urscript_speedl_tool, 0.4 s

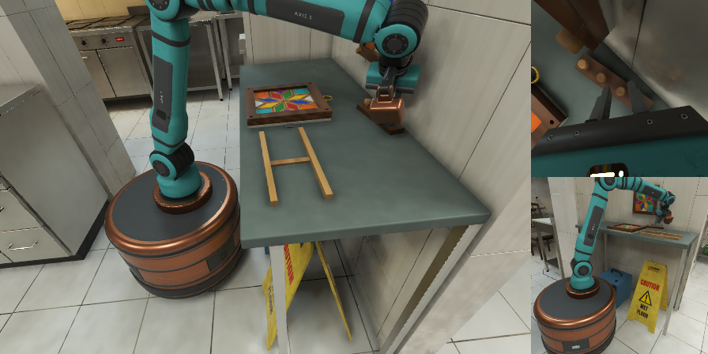R 313 315 678, 22 89 39, 87 0 -49, 30. Camera 1232, -4 63 78, 100 6 0

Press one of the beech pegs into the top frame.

speedl(in_tool([-0.010, 0.000, 0.022, 0.00, 0.01, 0.01]), a=5)
rq_move(186)
